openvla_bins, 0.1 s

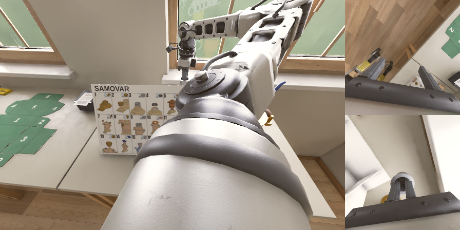R 60 -171 631, 0 71 71, 28 -68 68, 14. L -474 135 173, 0 71 70, -34 -66 67, 90. Base. Head -72 45. Camera 524, 0 -71 -71

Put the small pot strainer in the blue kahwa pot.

128 128 128 128 128 128 56 128 128 128 128 128 128 209 126 128 128 128 128
